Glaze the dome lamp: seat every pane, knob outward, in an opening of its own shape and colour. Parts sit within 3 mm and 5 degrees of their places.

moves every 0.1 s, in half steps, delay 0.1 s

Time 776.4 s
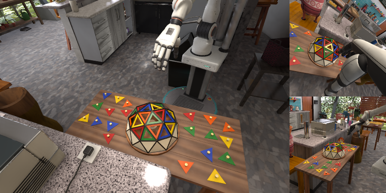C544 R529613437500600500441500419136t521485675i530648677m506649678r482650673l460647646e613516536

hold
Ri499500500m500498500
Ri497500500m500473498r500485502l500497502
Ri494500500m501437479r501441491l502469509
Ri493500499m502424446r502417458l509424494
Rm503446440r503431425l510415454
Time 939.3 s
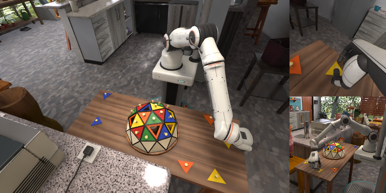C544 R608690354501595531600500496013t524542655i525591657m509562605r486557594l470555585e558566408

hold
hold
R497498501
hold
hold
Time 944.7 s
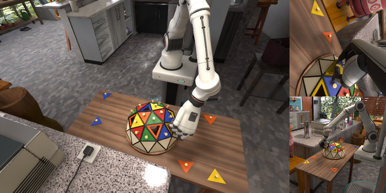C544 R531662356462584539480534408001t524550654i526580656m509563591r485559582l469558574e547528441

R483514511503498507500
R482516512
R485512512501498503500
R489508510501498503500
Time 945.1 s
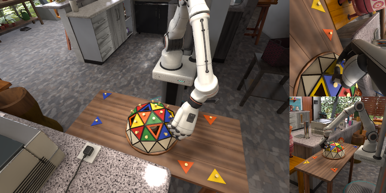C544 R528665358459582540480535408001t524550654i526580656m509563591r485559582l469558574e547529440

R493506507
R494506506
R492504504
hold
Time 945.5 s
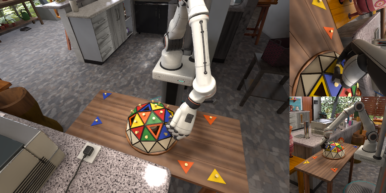C544 R526667359458581540480535408001t524550654i526580656m509563591r485559582l469558574e547530439

R498498503
R498498503
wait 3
Rt501502499i500498499
Rt501500500i500499500
Rt500499500i500501500
Rt500498500i500502500
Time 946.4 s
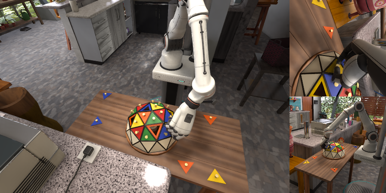C544 R526667359458581540480535408001t525549655i526581656m509563591r485559582l469558574e546530439

Rt500498500i500503500
Rt500497500i500503500
Rt499496500i499506500m500499505r500499503l501498503
Rt500497500m500500508l500498505
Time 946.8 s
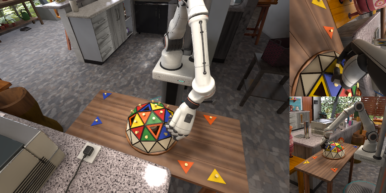C544 R526667359458581540480535408006t525546655i526584657m509563591r485559582l469558574e546530439

Rt500499500m500500509r501496505
Rm499500508r501497505
R504494501t500498500i500503500m500499505r500498505l501500502
R512486493m500500503l501500502
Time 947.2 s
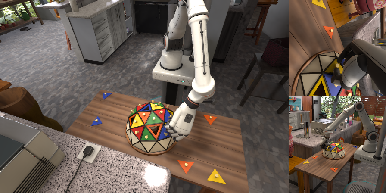C544 R526667359458581540480535408010t525544655i525589657m509562602r487555589l469556579e546530439

R524478482498502499500m500500502r500500502l501500502
R541472470r500501502l500500502
R555472457491506496500r500501502l500500502
R563482443481514492500l500500503
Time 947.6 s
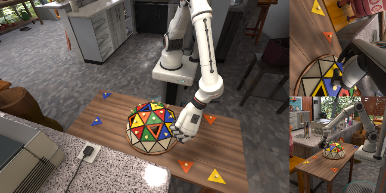C544 R533662354459582539479534408013t524542655i525592657m509562605r486556592l469556582e548530439

R566494436475520491500r500501502
R565508433473522490500l501499502
R559516436473524487500
R559522436473524487500
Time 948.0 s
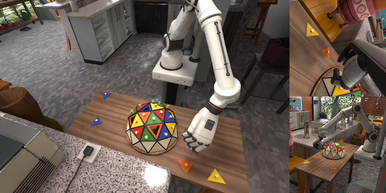C544 R548663338470591529467519408014t524542655i525592657m509562605r486557594l470556585e553534434

R556528436474524485500
R556532436474524485500
R555538438475524484500
R553544441475524484500
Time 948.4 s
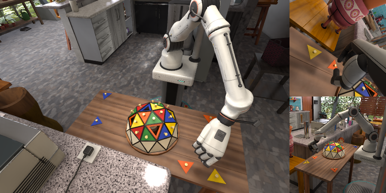C544 R561670323484597516451506413013t524542655i525592657m509562605r486557594l470555585e559542426

R546552444476526482500
R545560446479524481500
R537564458483520486500
R521560475488512492500
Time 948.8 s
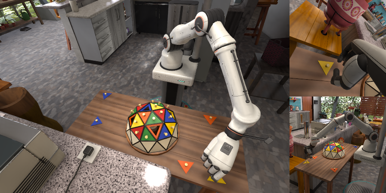C544 R572683310498600503436501423013t525542655i525592657m509562605r486557594l470555585e564554417

R509546489492506495500
hold
R499502502
hold
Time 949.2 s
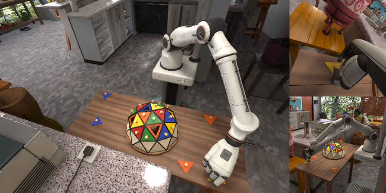C544 R575691307501600499432500426013t524542655i525592657m509562605r486557594l470555585e567562413

hold
hold
R497508501500498500500
R496516499t500503500i500497500
R494518501t500505500i500495500
